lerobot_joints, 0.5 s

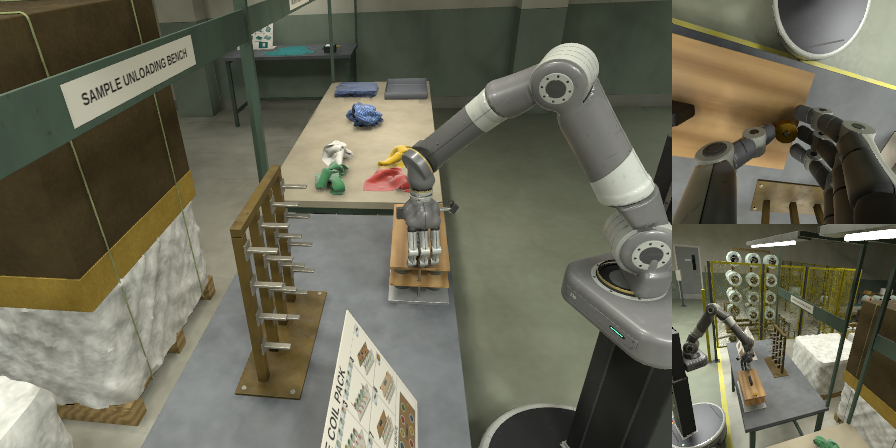R joints 30 27 -25 111 4 58 -158, 384 -368 155, 2 8 -100, 24 97 8, 26, tips 0 -23 175, 30 21 177, 0 26 178, -30 20 177. Torso joints 761. Base. Camera 895 624 902, -23 -84 -50, -95 29 -5
{"j1.pos": 29.7, "j2.pos": 26.7, "j3.pos": -25.4, "j4.pos": 110.6, "j5.pos": 4.0, "j6.pos": 58.0, "j7.pos": -158.0, "grip.pos": 17, "thumb_x.pos": 0.0, "thumb_y.pos": -23.0, "thumb_z.pos": 174.8, "index_x.pos": 30.3, "index_y.pos": 20.9, "index_z.pos": 176.6, "middle_x.pos": 0.0, "middle_y.pos": 26.5, "middle_z.pos": 178.4, "ring_x.pos": -30.3, "ring_y.pos": 20.2, "ring_z.pos": 177.2, "t1.pos": 760.8, "forward.pos": 0.0, "left.pos": 0.0, "turn_left.pos": 0.0}

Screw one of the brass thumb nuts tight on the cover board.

{"j1.pos": 17.6, "j2.pos": 26.4, "j3.pos": -39.9, "j4.pos": 115.7, "j5.pos": 16.3, "j6.pos": 53.4, "j7.pos": -106.2, "grip.pos": 7, "thumb_x.pos": 0.0, "thumb_y.pos": -4.1, "thumb_z.pos": 168.1, "index_x.pos": 30.3, "index_y.pos": 12.3, "index_z.pos": 174.4, "middle_x.pos": 0.0, "middle_y.pos": 8.4, "middle_z.pos": 172.9, "ring_x.pos": -30.3, "ring_y.pos": 10.1, "ring_z.pos": 174.1, "t1.pos": 759.9, "forward.pos": -0.1, "left.pos": 0.0, "turn_left.pos": 0.0}
